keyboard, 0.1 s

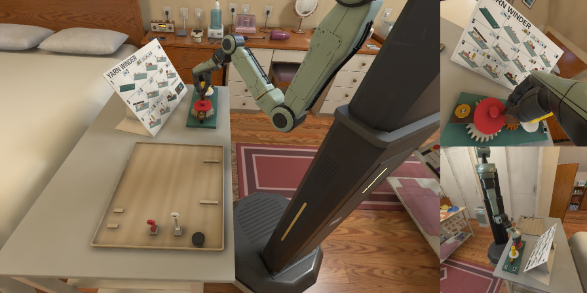R -56 509 876, 0 100 0, -89 0 45, 0, tips 19 51 148, 31 61 150, 8 62 149, -13 49 75. Base. Camera 630, 4 70 71, 100 -5 0

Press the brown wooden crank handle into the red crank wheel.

> f3
